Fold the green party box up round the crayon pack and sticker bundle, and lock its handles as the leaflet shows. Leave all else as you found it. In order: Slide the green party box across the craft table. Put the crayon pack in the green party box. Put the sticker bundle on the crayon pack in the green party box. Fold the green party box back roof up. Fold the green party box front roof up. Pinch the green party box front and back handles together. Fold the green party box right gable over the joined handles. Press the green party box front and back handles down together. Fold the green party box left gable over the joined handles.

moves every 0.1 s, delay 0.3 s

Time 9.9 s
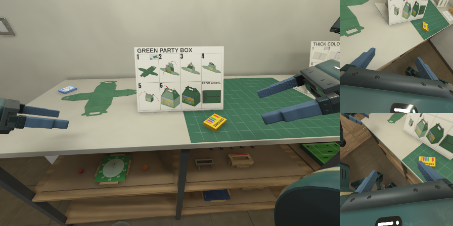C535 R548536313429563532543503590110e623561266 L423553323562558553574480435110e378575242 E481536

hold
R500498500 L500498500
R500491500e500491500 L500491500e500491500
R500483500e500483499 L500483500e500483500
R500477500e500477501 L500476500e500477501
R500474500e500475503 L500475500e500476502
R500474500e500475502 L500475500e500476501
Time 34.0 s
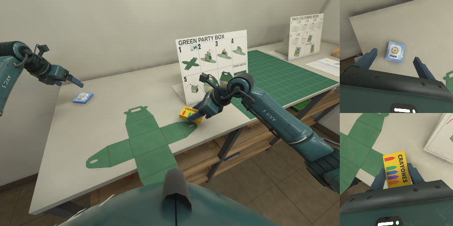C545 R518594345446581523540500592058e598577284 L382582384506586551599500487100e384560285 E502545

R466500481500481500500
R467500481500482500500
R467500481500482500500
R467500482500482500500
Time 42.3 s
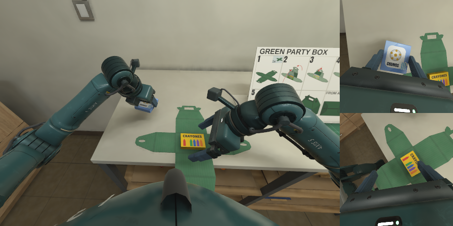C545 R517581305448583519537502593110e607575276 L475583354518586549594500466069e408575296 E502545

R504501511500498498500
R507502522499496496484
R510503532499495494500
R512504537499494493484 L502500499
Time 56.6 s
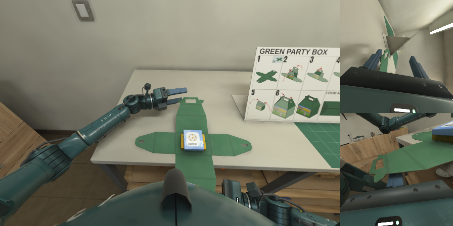C545 R517614278403512522522500597000e625569232 L514582365596500528512410459076e413585290 E502545

R500471498 L500498496
R500470502 L501493494
R500474505 L502488490505501501500
R500479506 L503484485510503502503
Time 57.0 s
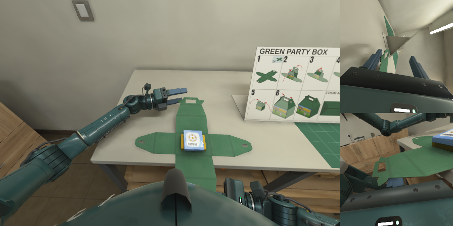C545 R517608277403512522522500597000e626566232 L514582364596500528512410459076e413585290 E502545

R500483507 L503484482512506503500
R500485508 L503486481513508504508
R500486510 L503487480514508503500
R500487510 L503487479514508502505
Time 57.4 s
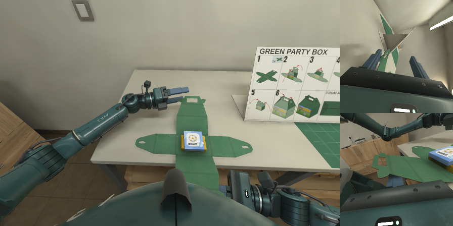C545 R517597279403512522522500597000e629559233 L515576359597499525512414451079e410584290 E502545

R500488511 L502489478514508502500
R500489511 L502490478514509502505
R500490511 L502492478513509502500
R501490511 L501493479513510503505
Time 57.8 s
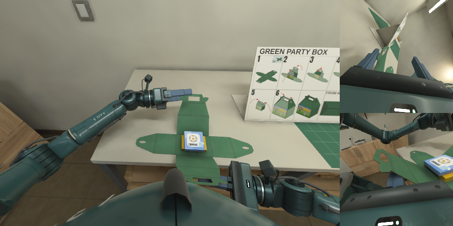C545 R517591283403512522522500597000e629556236 L516571351599500514509427433090e409583290 E502545

R501492511 L501495480512510504500
R500493510 L501496481512510505505
R500492511 L502497480512508507500
R500491512 L502496479512506508504
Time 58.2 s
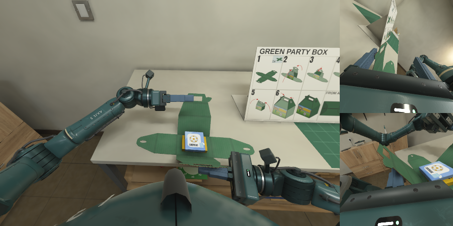C545 R517587288403512522522500597000e630555238 L516568341600503501502442419101e407582290 E502545

R500490514e500497510 L503495476509506510500
R501490518 L503493473505506511500
R501490522 L502493471503506513500
R501492523 L500494471502506514500
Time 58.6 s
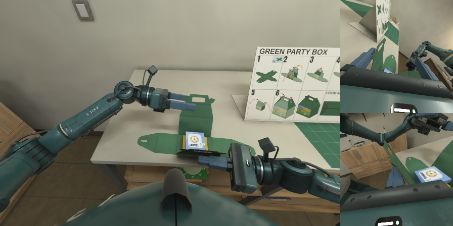C545 R517584293403512522522500597000e630555240 L517566333599514491498457410110e405578292 E502545

R501494519 L499498477505505511500
R500497513 L500503483510504508500
R500499508 L500506488514502505500e494490501
R500500505 L500507491515501502500e493493499
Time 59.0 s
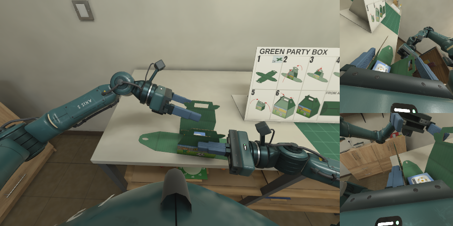C545 R517580302403512522522500597000e629555246 L517564321593533484498461408110e402569296 E502545

R500499504 L500507493515501501500
R500499504 L500506494513501500500
L500504496508500500500
hold
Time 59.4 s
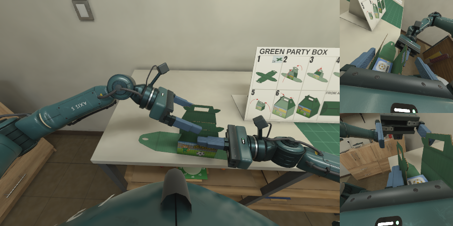C545 R517580305403512522522500597000e628556248 L517566316591541489498480402110e399564297 E502545

L500500500
hold
hold
hold
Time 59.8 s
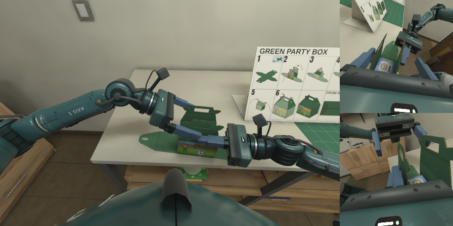C545 R517579306403512522522500597000e628556248 L517567314590542493497490401110e398564296 E502545

L503502501502502500491
L506503503504504499481
L508504504504505499500
L508504505504504500485
L507505504505504500500
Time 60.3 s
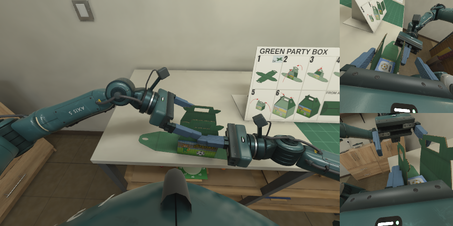C545 R517579306403512522523500597000e628556249 L518568315590542493497491400106e398564296 E502545

L506504504505504500500
L504504502
R500500501 L502501501
hold
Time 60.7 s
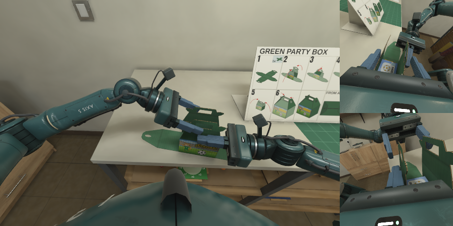C545 R517579306403512522523500597000e628556248 L521569317590542490490498401082e402566298 E502545

L500500500500500500493
hold
hold
hold
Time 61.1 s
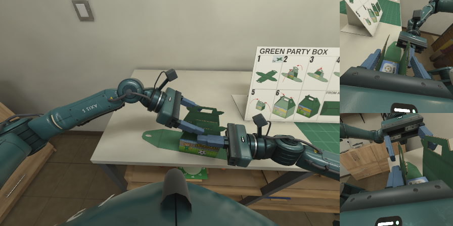C545 R517579306403512522523500597000e628556249 L522570317590542489488500401082e404566299 E502545

L500500500500500500460
R500500498 L500500500500500500460
R500500496 L500501500500500500460
R499500495 L500502500500500500490
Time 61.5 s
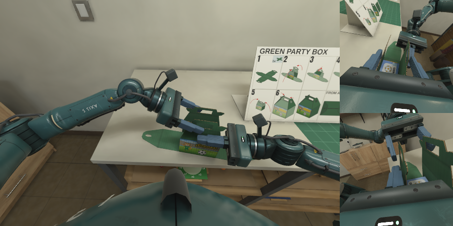C545 R517579306403512522523500597000e628556249 L522570317590542489488500401075e404566299 E502545

R499500495 L500502500500500500490
R499500495 L500503500500500500490
R501500495 L500504500500500500490
R506499491 L500504500500500500490
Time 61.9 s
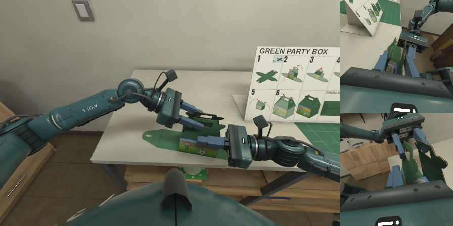C545 R517579305403512523523499597000e628556248 L522570317590542489488500401044e404566299 E502545

R513499487 L500504500500500500490
R516498485 L500504500500500500490
R514498487 L500503501500500500490
R508498492 L500503501499500501490
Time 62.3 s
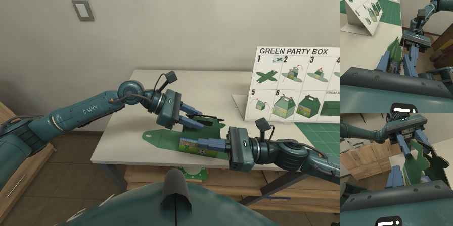C545 R518579302403512523523500597000e629554246 L522571317590542489488500401036e403567298 E502545

L500502501499500501490
L500501500500500500491
L500500500501500500493
L500499500500500500495
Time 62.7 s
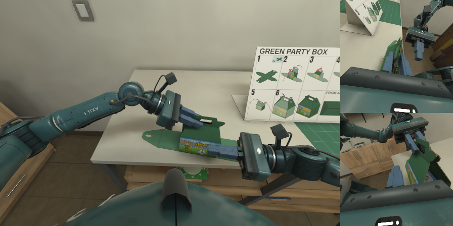C545 R523578297403512522523500597000e631547240 L522572317590542489488500401018e403568298 E502545

L500499500500500500500
hold
hold
L500500500500500500490
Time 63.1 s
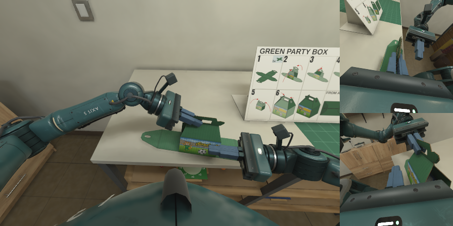C545 R524578297403512522522500597000e631547239 L522573317590542489488500401004e403567298 E502545

R503500500
R515499497
R529497494 L500498500
R538496493500500499500 L500490501
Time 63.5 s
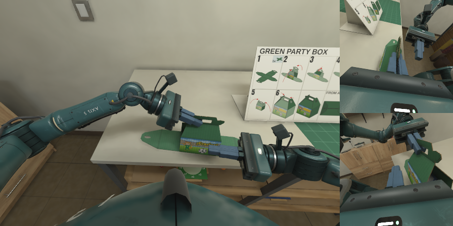C545 R524578297403512522522500597000e631547239 L522573317590542489488500401004e403567298 E502545

R543497496500499498510 L499481504500498500500
R545502506499497494507 L496479510500496500500
R546507517498496491509 L493481515500495500500
R544512527498495488500 L493484518500495499500
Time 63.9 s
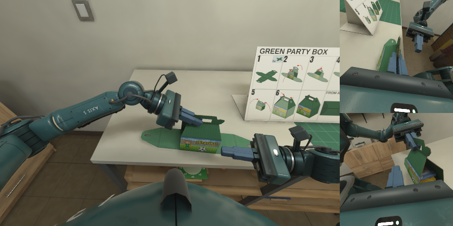C545 R534577295403513522522500597000e632534235 L522571318590542489488500401003e403567298 E502545

R541515531498494486503 L494487516500495499500
R540516534498494485500 L496493510501496500500
R540516534498495484505
R541517535498495484500
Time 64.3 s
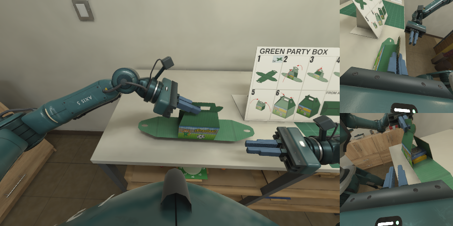C545 R553580301405525517517499599010e632527233 L520563323590542495494500400003e402562300 E502545

R538520533498495485500e493543527
R530530526498496488500
R519538519499497491500
R498535510
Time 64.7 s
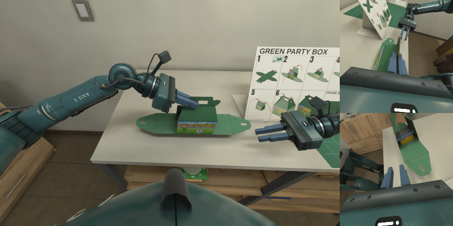C545 R571587315412546508508499600018e632543239 L519561325591542498498500400003e402561300 E502545

R480523505500499498503 L500501500
R471512501 L500510500
R472504501 L500521500
R483500500 L500526500
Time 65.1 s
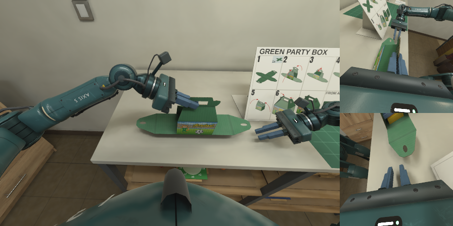C545 R578600324418557503504500600018e628556248 L519562325591542498498500400003e401561300 E502545

R493499500 L500525499
L502519498
L501514498
L502514499
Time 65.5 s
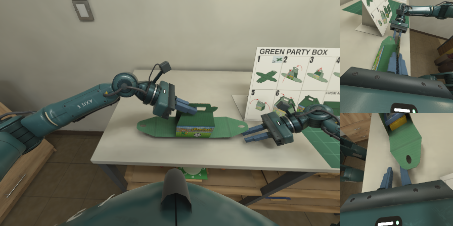C545 R569603324418558503503500600021e627559250 L518569326590543499498500400003e401564298 E502545

L502512501
L502510501
L502508500500499500510
L501507500500500501505
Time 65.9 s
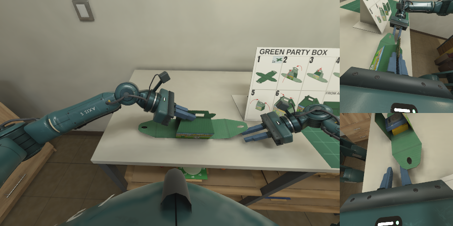C545 R568603324418558503504500600021e627559250 L518575325591542498497501400004e401568296 E502545

L500505500
L500503500500500501497
hold
L500501500500500500504
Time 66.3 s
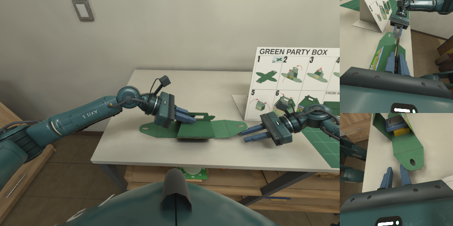C545 R568603324418558503503500600021e627559250 L519578325591542498497500400009e401569295 E502545

hold
hold
hold
hold
